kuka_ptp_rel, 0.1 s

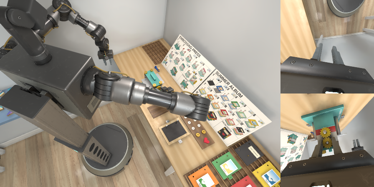R joints 51 79 -112 103 18 17 57, 421 -399 112, 58 64 -50, -74 67 0, 29. L joints 99 1 -128 96 -52 6 -150, 490 58 153, 0 0 -100, -44 90 0, 32. Torso joints 849. Base. Camera -205 -533 1027, 49 23 -84, 37 -93 -4

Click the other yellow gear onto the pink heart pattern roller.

R: PTP_REL {A1 0.05, A2 -0.07, A3 0.03, A4 0.02, A5 -0.07, A6 -0.10, A7 0.02}
R: GRIP(42.5)
L: PTP_REL {A1 -0.09, A2 0.03, A3 -0.05, A4 -0.04, A5 0.05, A6 -0.06, A7 -0.06}
